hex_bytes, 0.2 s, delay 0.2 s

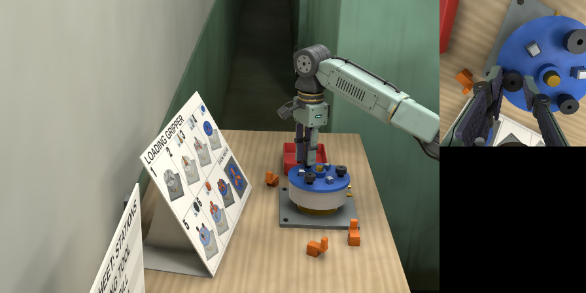R 222 667 1456, 1 100 0, 36 -1 -93, 26. Base. Camera 1656, 0 40 92, 100 0 0

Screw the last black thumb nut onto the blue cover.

80A7FF8007F97FCA5DDCD800800800
